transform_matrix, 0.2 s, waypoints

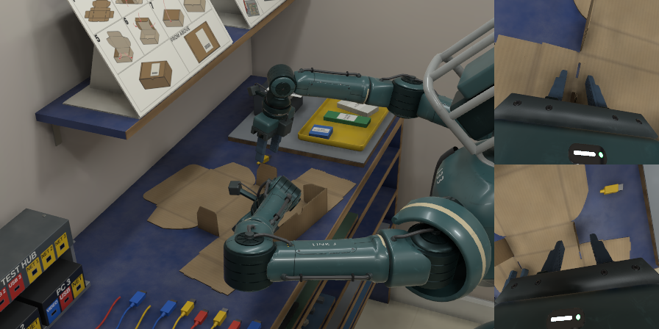R 624 -43 927, 22 2 -98, 3 -100 -1, 49. L 527 183 840, 59 2 -81, 5 -100 1, 36. Base. Camera -375 1181 1851, 56 -64 -52, -77 -64 -4
right matrix: 0.975 0.033 0.221 0.624 0.030 -0.999 0.017 -0.043 0.221 -0.010 -0.975 0.927; gripper: 0.049
left matrix: 0.806 0.046 0.591 0.527 0.044 -0.999 0.018 0.183 0.591 0.012 -0.807 0.840; gripper: 0.036
base: 0.000 0.000 0.000

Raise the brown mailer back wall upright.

right matrix: 0.975 0.033 0.219 0.625 0.030 -0.999 0.016 -0.043 0.220 -0.009 -0.976 0.926; gripper: 0.046
left matrix: 0.801 0.048 0.597 0.528 0.044 -0.999 0.021 0.185 0.597 0.009 -0.802 0.831
